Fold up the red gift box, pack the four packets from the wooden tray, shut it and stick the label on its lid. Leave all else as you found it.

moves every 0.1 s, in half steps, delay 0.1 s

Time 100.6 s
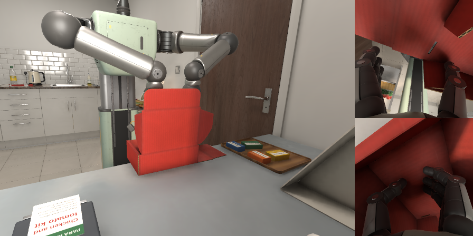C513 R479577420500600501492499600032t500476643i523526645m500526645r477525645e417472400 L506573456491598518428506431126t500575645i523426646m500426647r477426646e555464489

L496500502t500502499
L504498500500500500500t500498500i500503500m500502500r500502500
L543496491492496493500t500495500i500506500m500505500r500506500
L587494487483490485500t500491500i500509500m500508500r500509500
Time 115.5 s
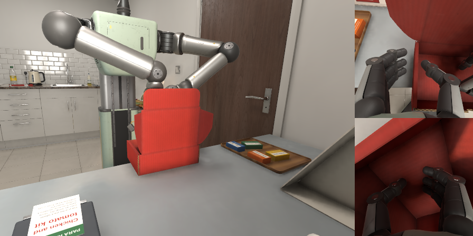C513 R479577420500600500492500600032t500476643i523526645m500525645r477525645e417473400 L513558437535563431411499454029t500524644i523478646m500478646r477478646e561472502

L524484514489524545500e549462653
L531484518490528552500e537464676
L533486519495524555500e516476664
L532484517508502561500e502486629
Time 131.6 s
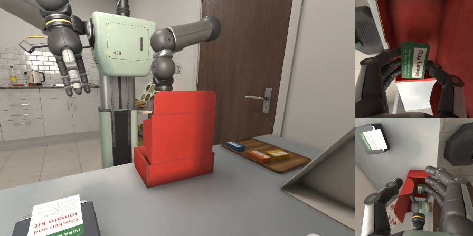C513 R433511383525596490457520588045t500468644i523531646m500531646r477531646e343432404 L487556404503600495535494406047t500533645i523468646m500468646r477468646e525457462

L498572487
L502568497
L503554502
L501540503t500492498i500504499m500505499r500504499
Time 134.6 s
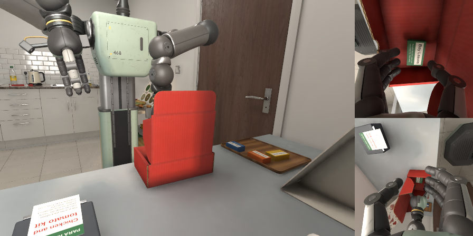C513 R433511383525596490457520588045t500468644i523531646m500531646r477531646e343432404 L488555406503600493535493407056t500538645i523464646m500464647r477464646e531454466

L550468600e575460561
L563476601e581474574
L578482591
L592488583t500501500i500498500m500498500r500498500
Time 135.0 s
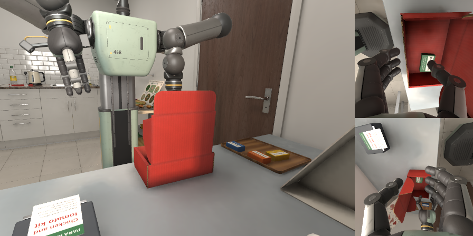C513 R433511383525596490457520588045t500468644i523531646m500531646r477531646e343432404 L500548427503600493535492407056t500538645i523464646m500464647r477464646e548447481

L600492571502502501500
L597496560502508501500
L589502551502528501500t500501500
L579508540500550500500e532494571
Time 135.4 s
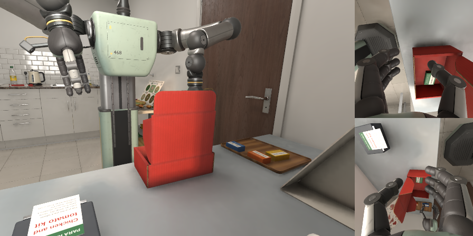C513 R433511383525596490457520588045t500468644i523531646m500531646r477531646e343432404 L521547441502600493530493405058t500538645i523463646m500463647r477463646e561446502

L573512530500560500500
L569512525500564500500
L566514523500564500500
L566514523500562500500
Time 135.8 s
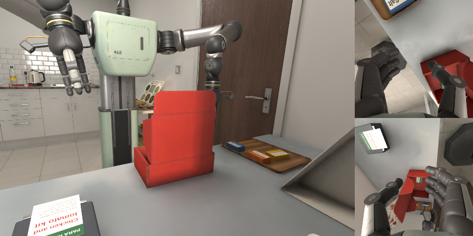C513 R433511383525596490457521588045t500468644i523531646m500531646r477531646e343432404 L535550446499600493491493401058t500539645i523463646m500463647r477463646e565446511

L567514524500562500500
L567514524500564500500
L566514523500564500500e508514526
L566514523500564500500
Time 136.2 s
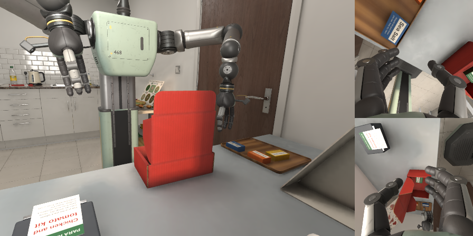C513 R433511383525596490457521588045t500468644i523531646m500531646r477531646e343432404 L552553452496600494442493419058t500539645i523463646m500463647r477463646e568448521

L567514524499564502500
L560512520499558502500e502514508
L538506514498538499500e501516505
hold
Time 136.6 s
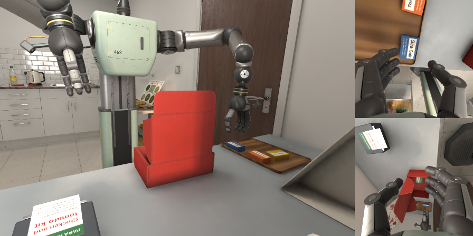C513 R433511383525596490457520588045t500468644i523531646m500531646r477531646e343432404 L566557456493600497413492451058t500539645i523463646m500463647r477463646e569450525

hold
L497498501
hold
hold
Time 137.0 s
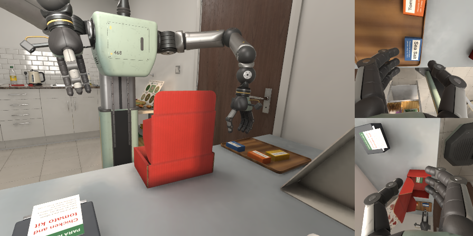C513 R433511383525596490457521588045t500468644i523531646m500531646r477531646e343432404 L566557456494600496412493454058t500539645i523463646m500463647r477463646e569450525

L497500501
hold
hold
hold
L497526501
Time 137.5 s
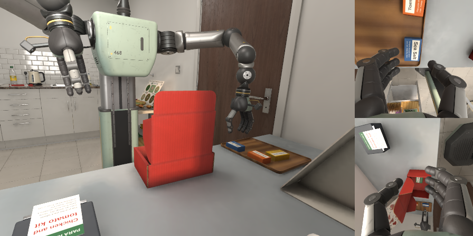C513 R433511383525596490457520588045t500468644i523531646m500531646r477531646e343432404 L566557456494600496412493453058t500539645i523463646m500463647r477463646e569450525

L497554501
L499562502
L500556500500500500500
L499546502
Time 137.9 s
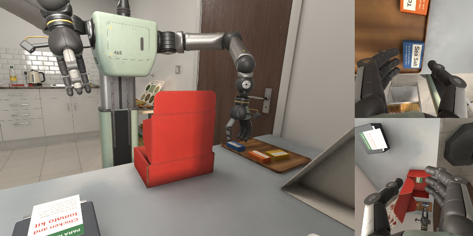C513 R433511383525596490457520588045t500468644i523531646m500531646r477531646e343432404 L566569456494600497412493453058t500539645i523463646m500463647r477463646e568456521

L499536502
L499520502
hold
hold
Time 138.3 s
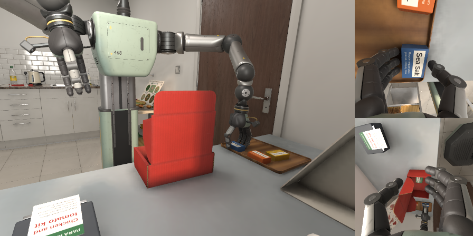C513 R433511383525596490457521588045t500468644i523531646m500531646r477531646e343432404 L566575456494600497412493454058t500539645i523463646m500463647r477463646e568459519

Lt500498500i500502500m500502500r500502500
Lt500495500i500505500m500505500r500505500
Lt500491500i500509500m500509500r500508500
Lt500489500i500511500m500511500r500511500
Lt500497500i500501500m500501500r500501500
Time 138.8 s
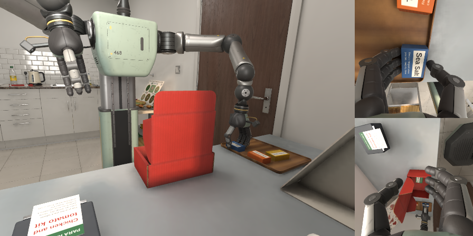C513 R433511383525596490457521588045t500468644i523531646m500531646r477531646e343432404 L566575456494600497412493454046t500533645i523469647m500469647r477469646e568459519

Lt500494499i500502500m500502500r500502500
Lt500489497i500503499m500503499r500503499
Li500505499m500505499r500505499
Lt500489498i500507499m500507499r500507499
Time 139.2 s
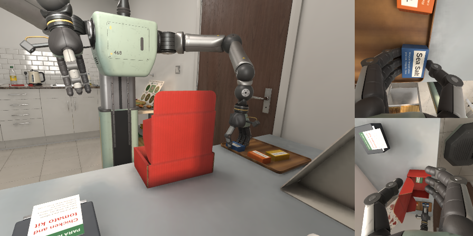C513 R433511383525596490457520588045t500468644i523531646m500531646r477531646e343432404 L566574456494600497412493454044t500531645i523469647m500469647r477469647e568459519

hold
Lt500490498
hold
L499494502
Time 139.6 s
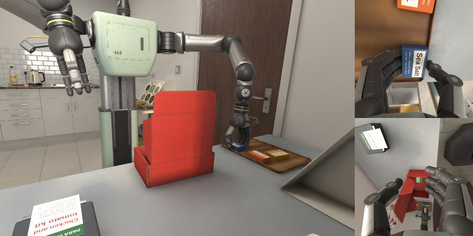C513 R433511383525596490457520588045t500468644i523531646m500531646r477531646e343432404 L566574456494600497412493454044t500531645i523470647m500470647r477470647e568459519

L499472502
L497446501
L492430498
L484422492
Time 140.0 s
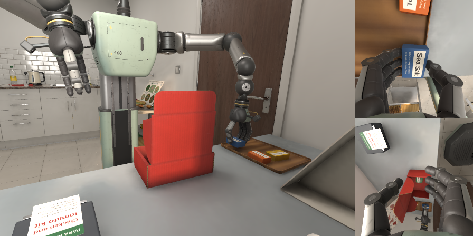C513 R433511383525596490457520588045t500468644i523531646m500531646r477531646e343432404 L566567455494600496412493454044t500531645i523470647m500470647r477470647e568456521

L476416486
L474416482
L481446489e496472491
hold
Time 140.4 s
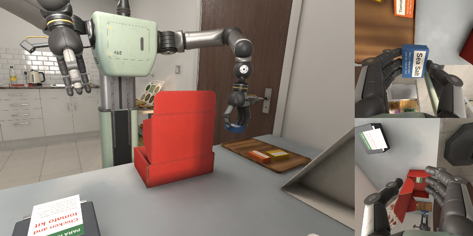C513 R433511383525596490457520588045t500468644i523531646m500531646r477531646e343432404 L561549452494600496412493454044t500531645i523470647m500470647r477470647e568448523

hold
L501500503
L496498500500496500500
L474496494500472500500
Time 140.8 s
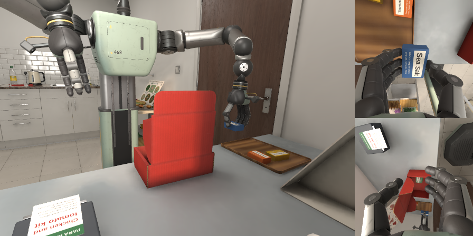C513 R433511383525596490457520588045t500468644i523531646m500531646r477531646e343432404 L561550452494600497412493452044t500531645i523470647m500470647r477470647e568447522

L451496489500448500500
L442496488501436498500
L440496487501434498500
L440494487500434500500
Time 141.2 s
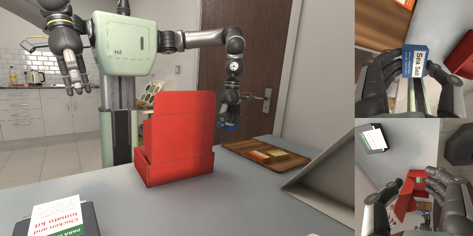C513 R433511383525596490457520588045t500468644i523531646m500531646r477531646e343432404 L551549450496600495436493424044t500531645i523470647m500470647r477470647e568449521

L440496487500434500500e492502467
L440496487500434500500
L441494486498434499500
L441496486500434500500
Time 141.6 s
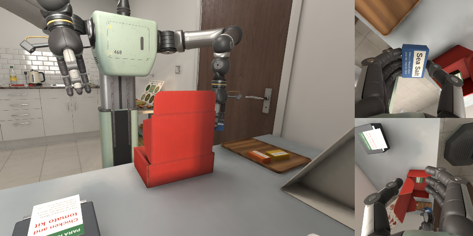C513 R433511383525596490457520588045t500468644i523531646m500531646r477531646e343432404 L537548446499600493486493401044t500531645i523470647m500470647r477470647e566450513

L441498486500434500500
L438496484501434498500e476500439
L433496476500438500500e468482429
L424498467500460500500e458484419
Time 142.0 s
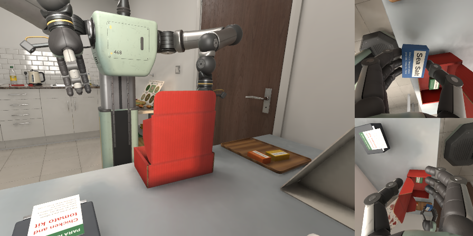C513 R433511383525596490457521588045t500468644i523531646m500531646r477531646e343432404 L525548442502600494529493404044t500531645i523470647m500470647r477470647e563451505

L416500454500484500500e452496416
L410504444500500500500e440508409
L408504431498508499500e430510407
L412506422498510499500e423512410
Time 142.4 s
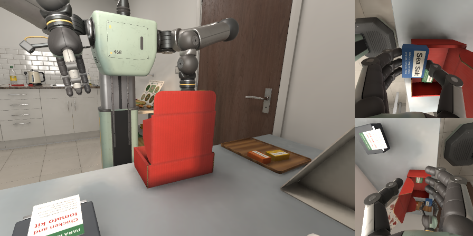C513 R433511383525596490457521588045t500468644i523531646m500531646r477531646e343432404 L504549429503600494538493408044t500531645i523470647m500470647r477470647e549450482

L425510418499508502500e421510422
L440510413e422510432
L453514411e419518437
L466528424e426528449
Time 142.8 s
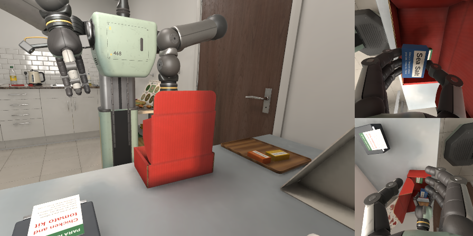C513 R433511383525596490457521588045t500468644i523531646m500531646r477531646e343432404 L489552409502600494535494406044t500531645i523470647m500470647r477470647e531452466

L477546444498500499500
L491558469
L499564490
L503554502
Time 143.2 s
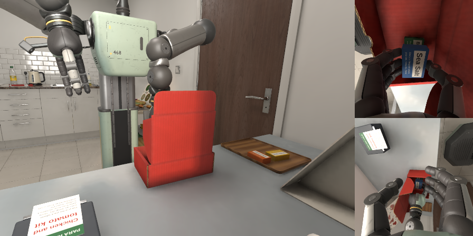C513 R433511383525596490457520588045t500468644i523531646m500531646r477531646e343432404 L486563401503600494535494406044t500531645i523470647m500470647r477470647e523458461

L502538504t500492498i500505499m500505499r500505499
L502520504t500497500i500502500m500502500r500502500
Lt500501500i500499500m500499500r500499500
hold
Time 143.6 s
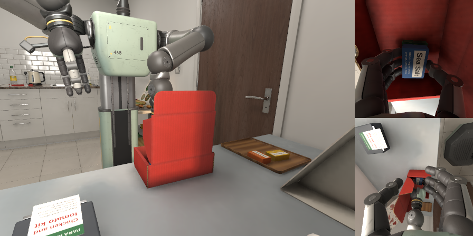C513 R433511383525596490457521588045t500468644i523531646m500531646r477531646e343432404 L486570401503600494535493406045t500532645i523469647m500469647r477469647e521464460

Lt500501500i500499500m500499500r500499500
L501500503i500499500m500499500r500499500
Lt500502500i500497500m500497500r500497500
Lt500503500
Li500498500r500498500
hold
Lt500501500
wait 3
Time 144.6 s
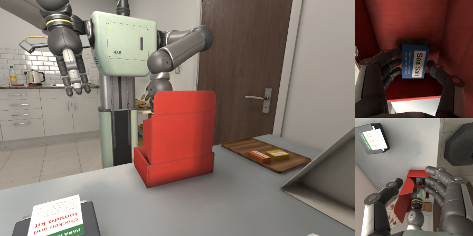C513 R433511383525596490457520588045t500468644i523531646m500531646r477531646e343432404 L486570401503600494535493406052t500536645i523466647m500466647r477466647e521464460

hold
hold
L502496504
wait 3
L500456507
L502416515
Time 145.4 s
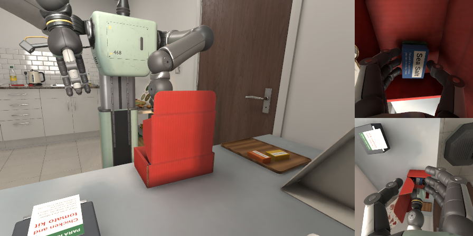C513 R433511383525596490457520588045t500468644i523531646m500531646r477531646e343432404 L487570401503600494535493406052t500536645i523466647m500466647r477466647e522464460

L514412539
L525434568
L539454591
L551470602
